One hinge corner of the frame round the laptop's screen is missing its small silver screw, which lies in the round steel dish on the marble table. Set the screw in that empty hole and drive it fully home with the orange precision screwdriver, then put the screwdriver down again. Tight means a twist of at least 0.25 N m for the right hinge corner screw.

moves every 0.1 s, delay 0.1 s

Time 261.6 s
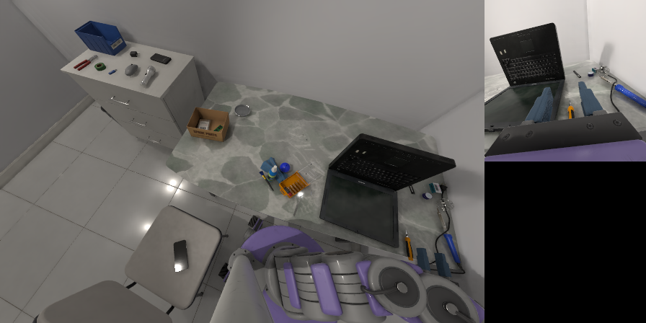C563 R676671241528501596596500472055e629620178

hold
R499496499
R499498499
hold
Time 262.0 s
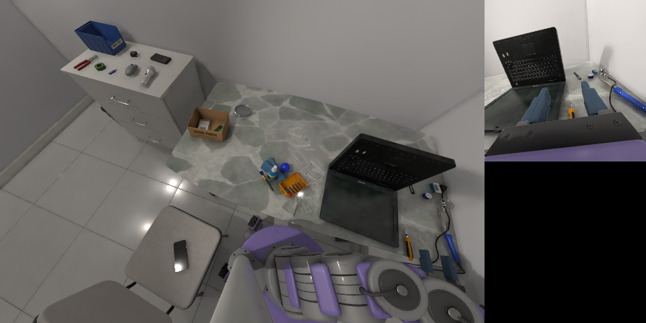C563 R676668240528500596596500472060e628618177

hold
hold
hold
hold
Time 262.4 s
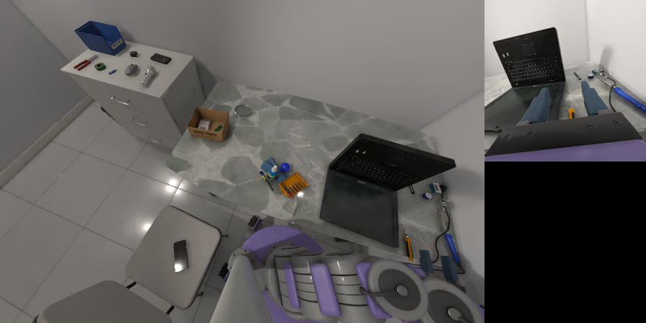C563 R676668240528500596596500472060e628618177

hold
hold
hold
hold
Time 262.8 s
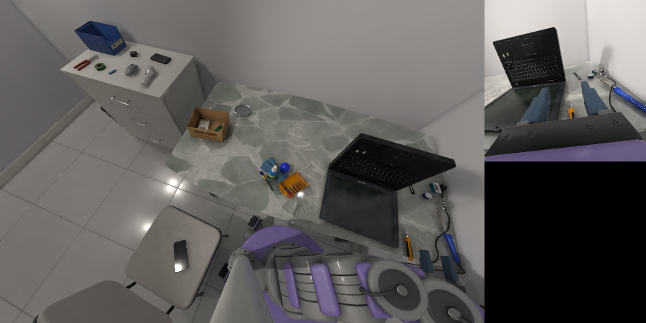C563 R676668240528500596596500472060e628618177

done
